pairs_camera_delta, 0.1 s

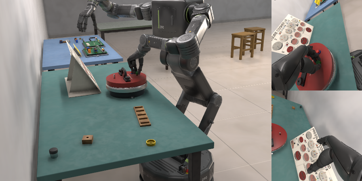R -283 -381 1835, 5 94 34, -53 31 -79, 96, tips 15 -12 123, 21 106 124, 4 106 125, -13 107 122, -28 104 102. L 8 -111 1754, 5 94 34, 73 20 -65, 9, tips 15 -34 124, 24 -58 126, 6 -58 125, -10 -43 56, -22 -42 51. Base. Camera 609, -5 -94 -34

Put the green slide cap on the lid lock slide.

R: position x=+0 y=+0 z=+0 thumb thumb_x=+0 thumb_y=+0 thumb_z=+0 index index_x=+0 index_y=+0 index_z=+0 middle middle_x=+0 middle_y=+0 middle_z=+0 ring ring_x=+0 ring_y=+0 ring_z=+0 little little_x=+0 little_y=+0 little_z=+0 | L: position x=+0 y=+2 z=+0 grip=-9 thumb thumb_x=+2 thumb_y=-18 thumb_z=-6 index index_x=-2 index_y=+11 index_z=-4 middle middle_x=-1 middle_y=+10 middle_z=-5 ring ring_x=+0 ring_y=+1 ring_z=+0 little little_x=+1 little_y=+1 little_z=+1 | base forward=+0 left=+0 turn_left=+0.0
